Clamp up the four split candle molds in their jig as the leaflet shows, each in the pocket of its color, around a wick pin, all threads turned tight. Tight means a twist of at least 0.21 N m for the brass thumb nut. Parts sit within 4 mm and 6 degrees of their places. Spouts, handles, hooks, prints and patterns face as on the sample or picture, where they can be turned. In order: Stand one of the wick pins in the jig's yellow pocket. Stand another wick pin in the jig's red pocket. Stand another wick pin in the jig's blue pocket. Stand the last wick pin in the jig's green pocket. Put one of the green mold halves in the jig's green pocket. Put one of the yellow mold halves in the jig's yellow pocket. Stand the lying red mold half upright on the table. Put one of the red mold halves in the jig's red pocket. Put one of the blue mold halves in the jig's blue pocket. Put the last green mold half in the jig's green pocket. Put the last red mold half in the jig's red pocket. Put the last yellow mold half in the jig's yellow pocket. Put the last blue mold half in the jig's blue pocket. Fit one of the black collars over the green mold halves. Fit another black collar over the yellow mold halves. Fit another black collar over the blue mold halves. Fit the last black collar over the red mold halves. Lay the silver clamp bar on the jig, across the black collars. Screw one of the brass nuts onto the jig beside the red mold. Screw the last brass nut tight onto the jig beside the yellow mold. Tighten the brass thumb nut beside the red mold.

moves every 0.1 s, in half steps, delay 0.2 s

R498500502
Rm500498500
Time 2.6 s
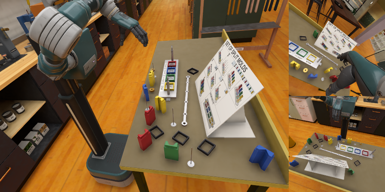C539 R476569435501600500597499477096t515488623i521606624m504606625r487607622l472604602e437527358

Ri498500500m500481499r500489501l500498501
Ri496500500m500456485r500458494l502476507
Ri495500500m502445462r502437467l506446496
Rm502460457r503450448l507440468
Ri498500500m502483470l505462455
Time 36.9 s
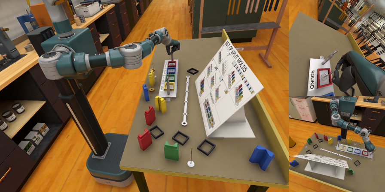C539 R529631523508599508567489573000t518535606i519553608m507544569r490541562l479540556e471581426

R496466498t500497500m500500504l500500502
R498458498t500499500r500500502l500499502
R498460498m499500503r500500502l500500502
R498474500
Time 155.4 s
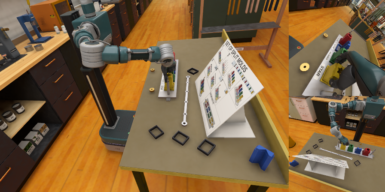C539 R513633455500600500518500598054t515512624i524581625m506580625r490543556l478542551e434567413

Rt500496500r500499503
Rt500498500r500498507l501498506
R498498502r500499504l501499503
R498486502l500500502
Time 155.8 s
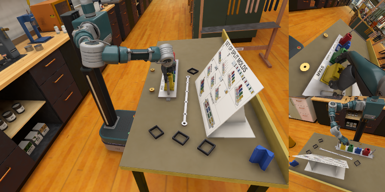C539 R513633455500600500518500598062t515508624i524585625m507585625r490541560l478540554e434567413

R498470500500504500500r500500502l500500502
R500448494500516500500e479478494
R501434486500534500500r500500502e469468490
R504430472500554500500r500500502l500500502
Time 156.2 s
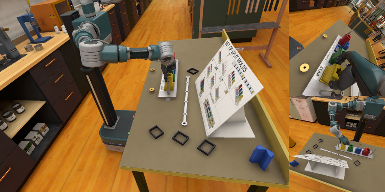C539 R513628454500600500522500597062t515508624i524585625m507585625r490541564l478539557e432565412

R509438457500568500500
R517454440498576500500
R527468428498578500500e465480493
R534480419500578500500l501500500
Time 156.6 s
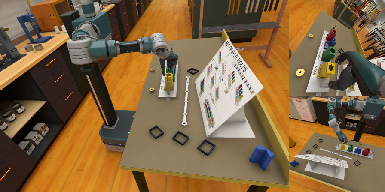C539 R515616445500600500561500579062t515508624i524585625m507585625r490541565l478539559e422559410

R539486413500578498500
R541492409498580500500
R543492404498580500500
R545494404498578500500
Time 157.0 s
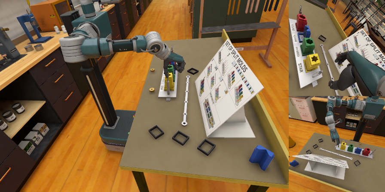C539 R523613427500600500593500536062t515508624i524585625m507585625r490541566l479539559e419556409

R545494404498578498500e533496510
R545496402498578498500e543500513
R545496402498578500500
R545496402498578500500
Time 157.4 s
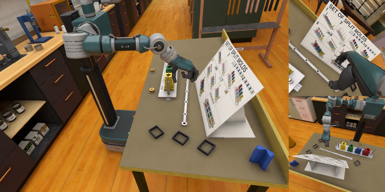C539 R532611408501600500599499483062t515508624i524585625m507585625r490541566l479539559e425554411

R545496406498578500500e579508534
R541498413498572500500
R536500425498564500500
R526498446498548500500
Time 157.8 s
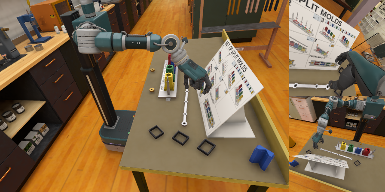C539 R542611388501600500577499436062t515508624i524585625m507585625r490541566l479539559e439555417

R515500467498532500500
R505500486498516500500
R500500498
hold
